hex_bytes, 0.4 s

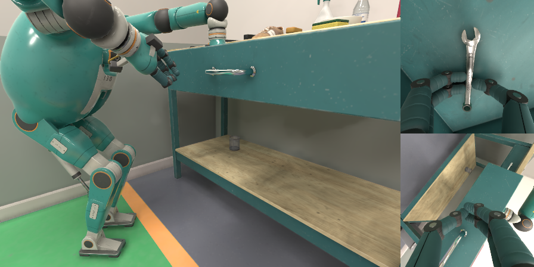R -73 21 565, 42 44 80, -25 -79 56, 0, tips 0 -6 144, 12 2 146, -12 2 146. L 61 66 782, 1 100 -1, 17 -1 -99, 7, tips 0 15 130, 12 -9 131, -12 -9 130. Camera 599, -1 30 95, 100 3 0

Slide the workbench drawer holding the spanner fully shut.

800800800800800800FFF800800800800800800800800800800800800800800800BAC8008827FA8007537FF8007537FF
